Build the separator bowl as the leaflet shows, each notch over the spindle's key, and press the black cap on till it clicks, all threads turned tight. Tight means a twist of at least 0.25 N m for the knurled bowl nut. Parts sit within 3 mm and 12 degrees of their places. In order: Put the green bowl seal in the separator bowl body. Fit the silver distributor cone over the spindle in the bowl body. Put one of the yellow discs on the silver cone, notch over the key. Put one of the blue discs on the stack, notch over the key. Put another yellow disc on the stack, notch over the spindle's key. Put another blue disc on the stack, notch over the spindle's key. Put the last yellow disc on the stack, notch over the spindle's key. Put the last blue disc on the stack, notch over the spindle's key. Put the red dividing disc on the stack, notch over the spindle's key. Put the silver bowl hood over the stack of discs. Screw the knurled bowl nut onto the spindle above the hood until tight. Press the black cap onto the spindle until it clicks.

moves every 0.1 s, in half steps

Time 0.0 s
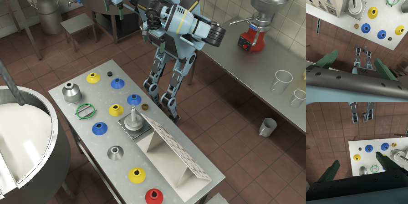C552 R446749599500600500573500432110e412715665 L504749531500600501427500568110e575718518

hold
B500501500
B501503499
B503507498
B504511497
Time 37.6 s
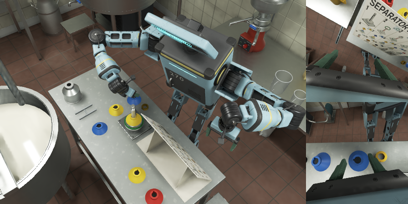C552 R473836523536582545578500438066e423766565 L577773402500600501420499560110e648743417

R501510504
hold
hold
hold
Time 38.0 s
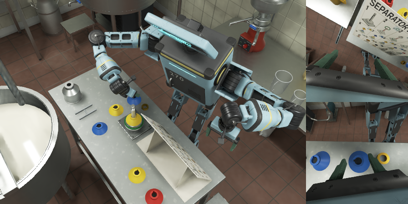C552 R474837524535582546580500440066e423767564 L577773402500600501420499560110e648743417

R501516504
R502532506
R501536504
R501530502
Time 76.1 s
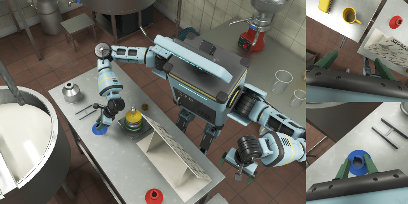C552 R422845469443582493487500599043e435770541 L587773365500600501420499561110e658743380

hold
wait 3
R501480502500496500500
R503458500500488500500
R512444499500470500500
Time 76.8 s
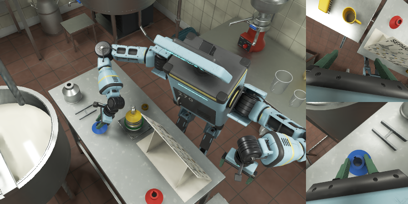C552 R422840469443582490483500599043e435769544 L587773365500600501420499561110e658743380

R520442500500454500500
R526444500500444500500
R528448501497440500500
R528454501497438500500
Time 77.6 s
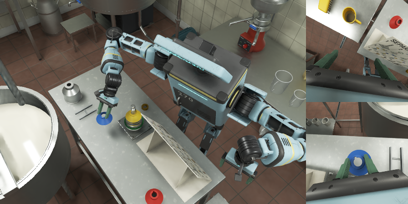C552 R433819469471582451414500551043e448768573 L587773365500600501420499561110e658743380

R524462501498440501500
R524464501500438500500
R524464501500438500500
R524466501500438500500
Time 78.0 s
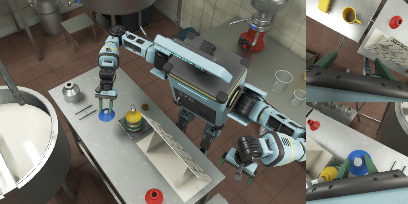C552 R439811469495582443400500508043e451768577 L587773365500600501420499561110e658743380

R525466503500438500500
R525466503500438500500
R527466505498440501500
R528468503498440501500
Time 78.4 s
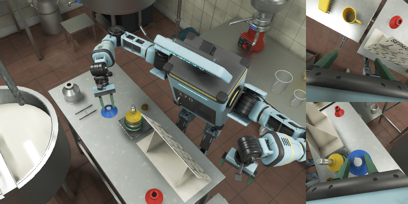C552 R444804470521582446407500463043e449767574 L587773365500600501420500561110e658743380

R529470505501438502500
R531470506501438502500
R533472507500440500500e476482463
R536472507500440500500e476478460
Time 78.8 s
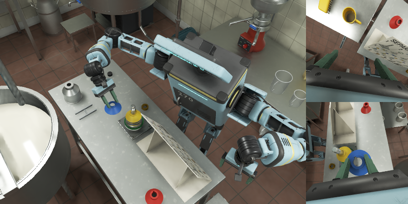C552 R451797471543582461433500426043e444764566 L587773365500600501420500560110e658742380

R536474507500440500500e477476457
R539482507500438500500e478478453
R545482508500440500500
R549488510500440500500
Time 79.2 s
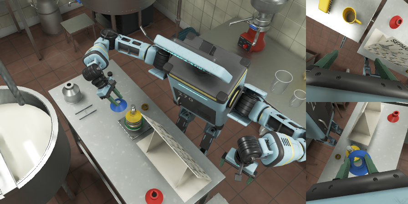C552 R460792473555582484473500404043e439759557 L587773365500600501420500561110e658743380

R553494512500440500500
R557500511500440500500
R559506510500444500500
R550516509500456500500
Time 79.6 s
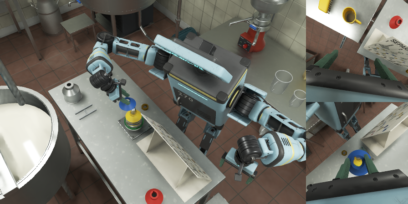C552 R472792475556582510518500402043e436756546 L587773365500600501420500561110e658743380

R536522507500470500500
R519516505500486500500e499492486
R506506501500496500500e500492497
hold
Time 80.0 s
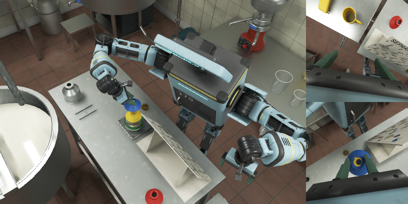C552 R477795476554582518532500405043e436755542 L587773365500600501420500561110e658742380

hold
hold
hold
R500516500
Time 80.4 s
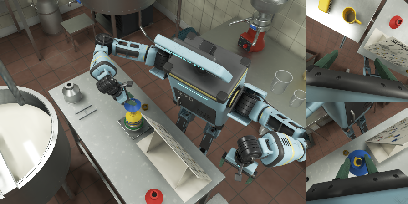C552 R477795476554582518532500405043e436755542 L587773365500600501420500561110e658742380

R502534499
R502544499
R500544500
R501548502
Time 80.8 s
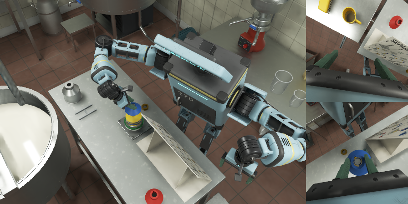C552 R477805476555582518532500405043e435758542 L587773365500600501420499561110e658742380

R501552502
R500556500
R499556498
R499542498
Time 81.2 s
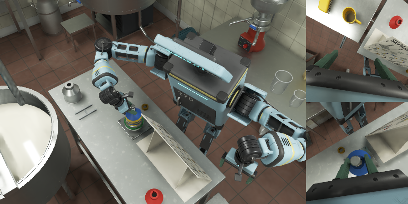C552 R477817476555582518532500405043e435762541 L587773365500600501420500561110e658742380

R500524500
R500510500e500496500
hold
hold
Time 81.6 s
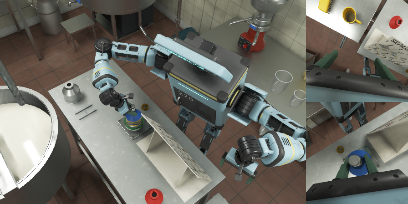C552 R477819476554582518532500405043e435763541 L587773365500600501420499561110e658742381

hold
R500504500500500500524
R496500498
R473486491
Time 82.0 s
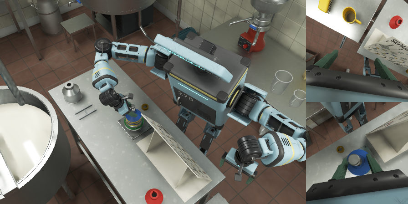C552 R476819476554582519532500405064e435763541 L587774365500600501420500561110e658742380

R447466481500504500500
R432456472500526500500
R431456468500550500500
R440462469500564500500
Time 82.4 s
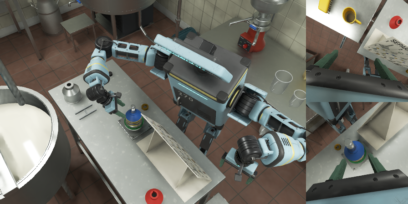C552 R462810470557582504507500400067e435761543 L587773365500600501420499561110e658742380

R451470470500570500500
R458474469500572500500
R461476470500570500500
R462476471500570500500e513494539
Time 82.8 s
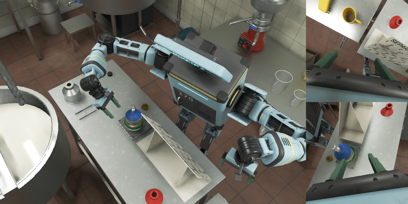C552 R452804463551582474455500411067e438762552 L587773365500600501420499561110e658742380

R461476473500570500500
R456472471500570500500
R454472468500566500500
R457474468500552500500
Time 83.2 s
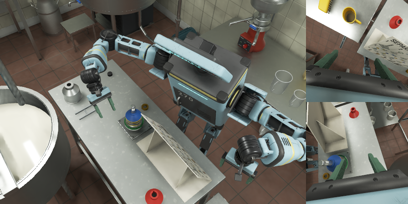C552 R443798457532582453417500444067e440761557 L587773365500600501420499561110e658742380

R462476471500536500500
R476484483500518500500
hold
R500500500
hold
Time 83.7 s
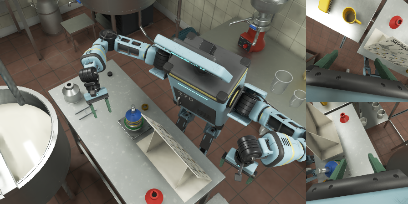C552 R439795453527582449411500454067e439760556 L587773365500600501420500561110e658742380

B500500501
B497496510
B492490527
B486483545
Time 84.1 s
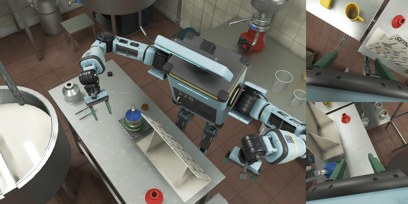C552 R440795449529582451414500449067e437760554 L593774369500600501417499556110e662742386

B483477556
B482475560
B483477558
B486482548
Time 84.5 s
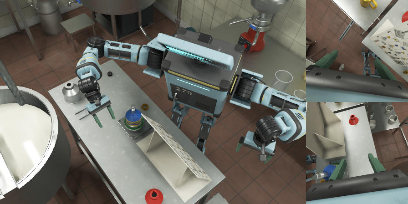C552 R446795440538582456424500435067e425760541 L611773388500600501409500541110e676742415

B490488532
B496495514
hold
hold
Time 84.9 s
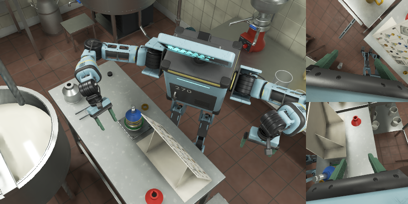C552 R448795437539582458427500432067e421760536 L615773392500600501407499537110e679742425

hold
hold
hold
hold
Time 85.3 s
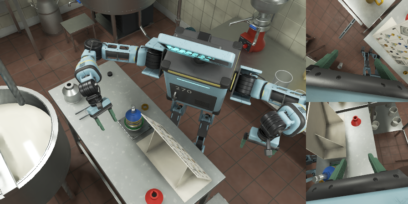C552 R448795437539582458427500432067e421760536 L615773391500600501407500537110e679742425

hold
R511530489
R522562480
R529586471
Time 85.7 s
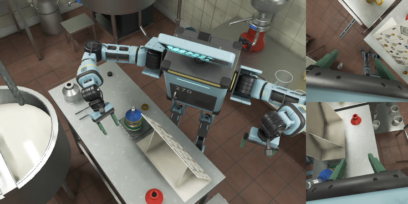C552 R451804434539582458427500432067e421761534 L615773391500600501407500537110e679742425

R533592465
R539590458
R544582451e502508432
R552568439e505504420
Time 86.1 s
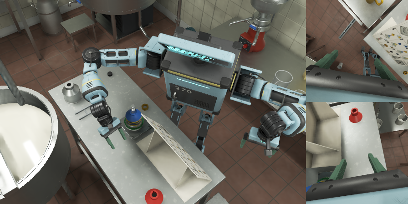C552 R460823424539582458427500432067e421764522 L615773391500600501407500537110e679742425

R559552429e511504408
R563536423
R565520418
R566510416
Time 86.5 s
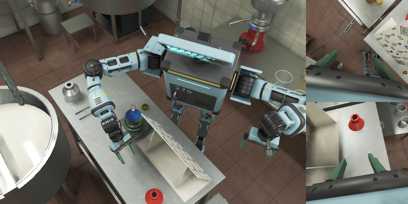C552 R474830407540582458427500432067e425765501 L615773391500600501407500537110e679742425

R566502416
R566498416
R566500416e553496410
R566502416
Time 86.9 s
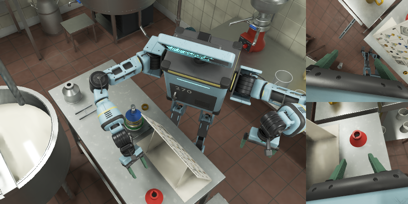C552 R489830388539582458427500432067e435765481 L615773391500600501407500537110e679742425

R566500416
R566504416
R564508419
R548522439
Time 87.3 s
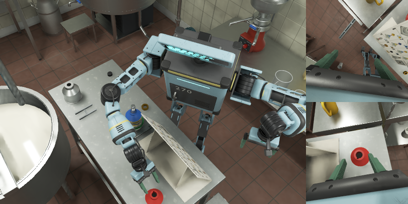C552 R503832370540582458427500432067e451768463 L615774391500600501407500537110e679742425

R530532459
R513524479
hold
R498500501
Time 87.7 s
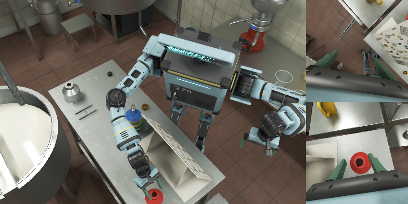C552 R506836366539582458427500432067e457772459 L615773391500600501407500537110e679742425

hold
hold
hold
R496516500
R491532499
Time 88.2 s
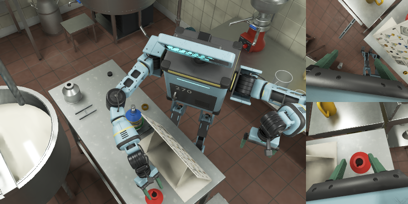C552 R505837366539582458427500432067e457773459 L615773391500600501407499537110e679742425

R494538500
R497532499
R500522500
R501514502
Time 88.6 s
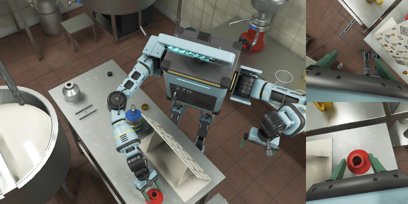C552 R505844366539582458427500432067e458777459 L615774391500600501407500537110e679742425

hold
hold
R499500498500502500464
hold
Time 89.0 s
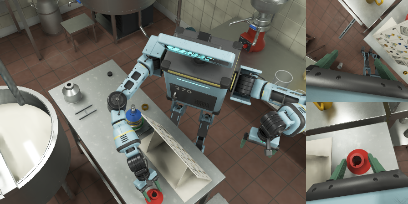C552 R505845366539582458427500432057e458778459 L615773391500600501407500537110e679742425

hold
hold
hold
hold
R498478505
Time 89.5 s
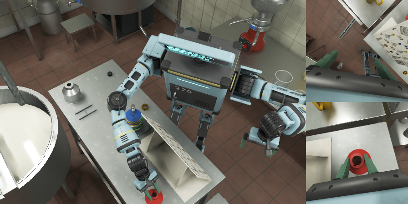C552 R505845366539582458426500432042e458778459 L615773391500600501407500537110e679742425

R490460513
R468460537
R449476565e433466552
R437484578
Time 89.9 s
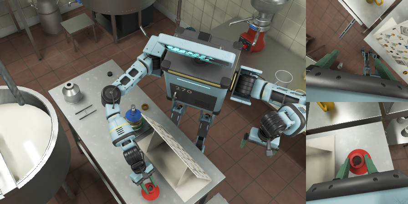C552 R498838374539582457426499432042e448771465 L615774391500600501407499537110e679742425

R437488583
R437490583
R436488581
R436490581
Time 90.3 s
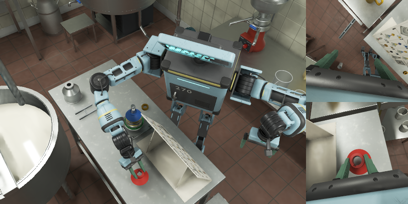C552 R485835392539582457426500433042e434767483 L615774391500600501407499537110e679742425

R436488581502502499500
R436486581502506499500
R437482578501508502500e465484593
R439472576500508500500e472482592
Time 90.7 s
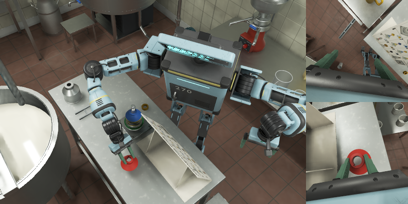C552 R471832410537582456424500435042e424765503 L615774391500600501407499537110e679742425

R441462572500508500500
R443454570502510499500
R444440563500510500500
R449436558500508500500
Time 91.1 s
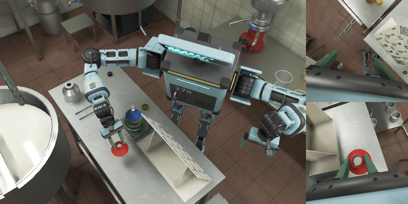C552 R458821425534582453419500441042e421763524 L615773391500600501407499537110e679743425

R453432552500508500500
R460438545502506499500
R470450532
R484474518
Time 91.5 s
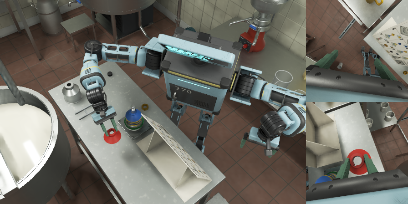C552 R449808435532582452417500445042e421763537 L615773391500600501407499537110e679743425

R493492505500502500500
hold
hold
B500500499
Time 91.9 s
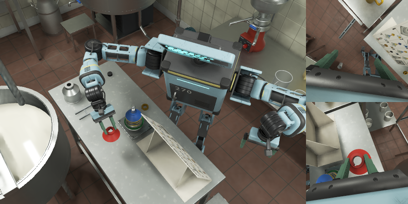C552 R449807436532582452416500445042e421763538 L615773391500600501407499537110e679743425

B498498492
B493495480
B488491465
B483488452
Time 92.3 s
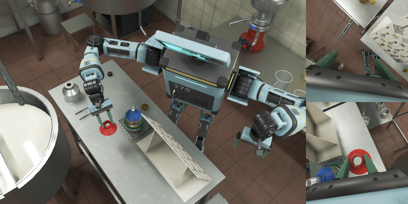C552 R442807449528582450412500452042e422763550 L604774392500600501410499544110e673743422

B479486441
B477484434
B475483429
B475483429
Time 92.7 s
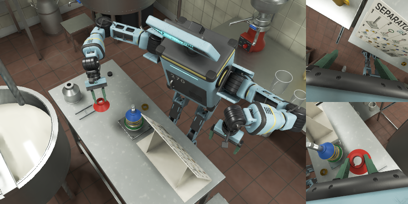C552 R429807488517582445404500471042e430763589 L576774400500600501421500561110e651743415

B476484430
B477485434
B480486442
B484489453
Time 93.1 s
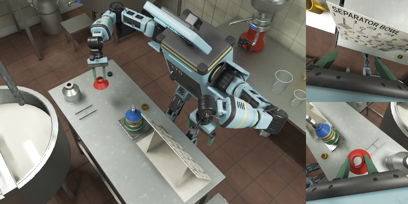C552 R425807526506582442401500490042e446763627 L553773411500600501434500575110e628743412

B488492465
B493495479
R501500496
hold
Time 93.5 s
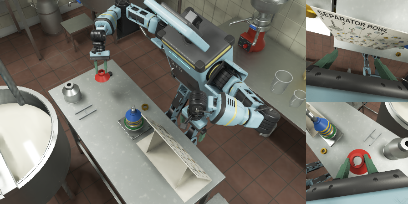C552 R425807537503582442400500495042e454763639 L547773415500600501438500579110e619743412

hold
hold
hold
hold
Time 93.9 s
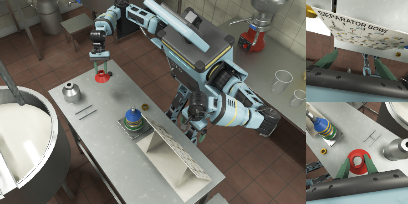C552 R425807536503582443400500495042e453763638 L547773415500600501438500579110e619743411

hold
hold
R512494484
R527484468500502500500
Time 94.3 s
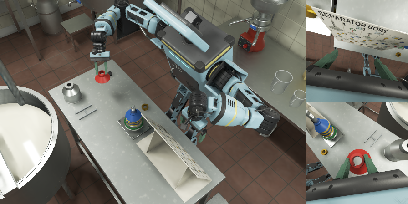C552 R427806534503582443400500495042e453763638 L547773415500600501438500579110e619743412

R543476447500506500500
R555470431500508500500
R562466421500512500500
R566462417500516500500e466460429
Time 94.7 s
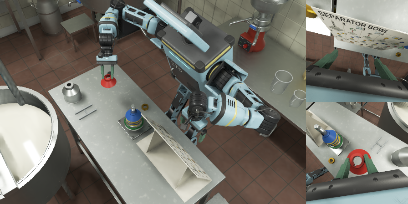C552 R439800519498582443400500503042e447758629 L547773415500600501438500579110e619743412

R568464416500518500500e468454420
R567466418500520500500e472450411
R566470417500520500500e477450397
R567474415501520498500e484450385
